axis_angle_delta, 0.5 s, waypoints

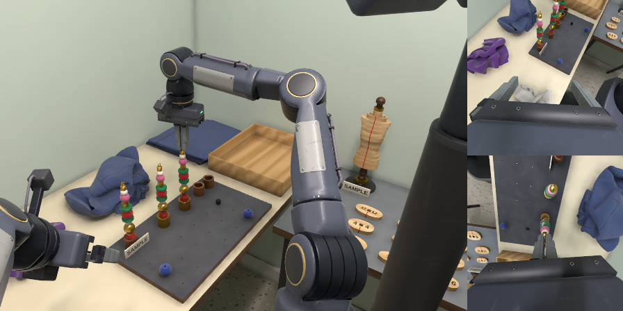R 499 -467 1002, 0 0 -100, 100 9 0, 3. L 441 -32 1028, 18 -63 -76, -96 -27 0, 110. Camera 35 284 1489, 33 -80 -51, -91 -40 3

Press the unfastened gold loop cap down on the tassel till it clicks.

right position: 0.1 0.0 -0.6; rotation: 0.66 0.75 -0.01 0.1; gripper: 2.5
left position: 0.0 0.0 0.0
